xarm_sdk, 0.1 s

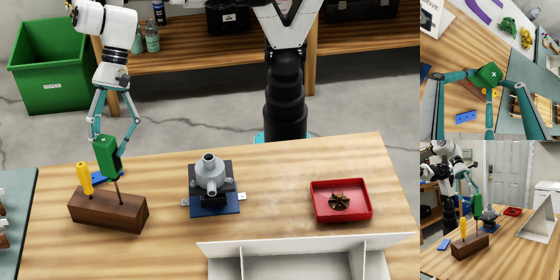R 637 -515 258, 58 -25 -78, -13 -97 21, 32, tips 0 -41 198, -8 8 197, -14 6 195. Camera 1637 -219 1198, -73 -3 -68, 4 100 -8
arm.set_servo_cartesian([636.9, -515.3, 257.8, 164.6, -36.4, 1.6])
arm.set_gripper_position(155)
arm.move_thumb(0.0, -40.6, 198.1)
arm.move_index(-8.1, 7.7, 196.5)
arm.move_middle(-14.2, 5.7, 194.9)

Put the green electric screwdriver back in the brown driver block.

arm.set_servo_cartesian([636.8, -515.3, 257.5, 164.6, -36.5, 1.6])
arm.set_gripper_position(187)
arm.move_thumb(0.0, 1.6, 186.2)
arm.move_index(-42.5, -24.7, 167.5)
arm.move_middle(23.1, -12.9, 176.5)
